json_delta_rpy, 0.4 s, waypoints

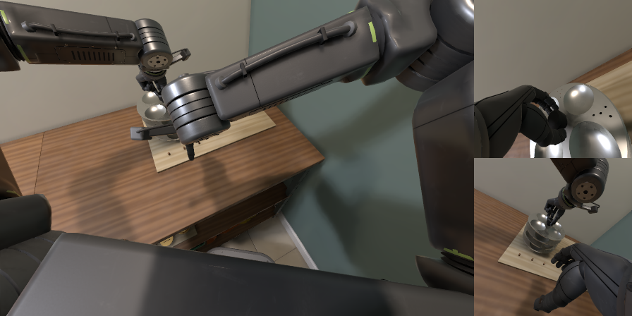R 360 154 183, -6 17 -98, 95 32 0, 64, tips 12 1 105, 18 77 105, 3 77 105, -11 78 102, -23 77 91. L 560 311 156, 0 0 -100, -60 -80 0, 32, tips 13 -17 104, 20 -61 105, 5 -61 105, -8 -34 55, -18 -33 50. Base. Camera 124 11 501, 55 7 -83, 13 -99 0

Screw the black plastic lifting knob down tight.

{"right": {"position": {"x": 0.1, "y": 0.0, "z": -0.1}, "grip": 0.80, "thumb": {"thumb_x": -0.2, "thumb_y": -0.2, "thumb_z": 0.0}, "middle": {"middle_x": 0.0, "middle_y": 0.2, "middle_z": 0.0}, "ring": {"ring_x": 0.0, "ring_y": 0.2, "ring_z": 0.0}, "little": {"little_x": -0.5, "little_y": 1.8, "little_z": -0.5}}, "left": {"position": {"x": 0.0, "y": 0.0, "z": -0.1}, "grip": 0.13, "thumb": {"thumb_x": 1.9, "thumb_y": -24.9, "thumb_z": -6.7}, "index": {"index_x": -1.9, "index_y": 14.8, "index_z": -2.7}, "middle": {"middle_x": 0.0, "middle_y": 13.0, "middle_z": -3.5}, "ring": {"ring_x": 0.0, "ring_y": 0.0, "ring_z": -2.0}, "little": {"little_x": 1.0, "little_y": 0.0, "little_z": -2.0}}, "base": {"forward": 0.0, "left": 0.1, "turn_left": 0.0}}
